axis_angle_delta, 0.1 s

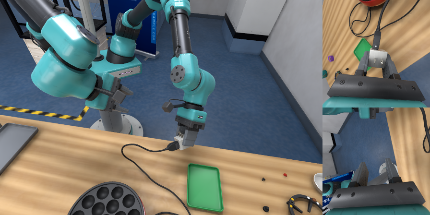R 661 -57 224, 0 71 -71, 60 -57 -56, 45. L 815 79 123, 45 -48 -75, -84 6 -55, 35. Camera 1034 -163 565, -60 39 -69, 50 86 5

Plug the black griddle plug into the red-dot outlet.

right position: 0.0 0.0 0.0
left position: 2.2 0.4 -0.9; rotation: -0.19 0.44 0.88 15.3; gripper: 2.6
